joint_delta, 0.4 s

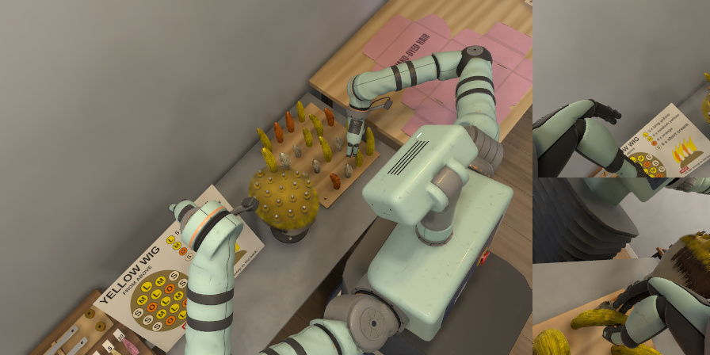R joints 43 78 -42 118 133 -78 -46, 372 -230 113, -1 0 -100, -29 96 1, 27, tips 13 19 105, 20 59 106, 5 59 105. L joints 131 92 -66 108 146 -124 92, 419 274 540, 0 0 -100, -100 0 0, 81, tips 13 10 103, 18 -89 104, 3 -90 105. Torso joints 189. Base. Camera 93 340 1302, 34 -26 -91, -78 -61 -12

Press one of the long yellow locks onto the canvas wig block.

R467497498505469524481474t501513497i499492499m500493498 L500500500500500500500500 B500500500
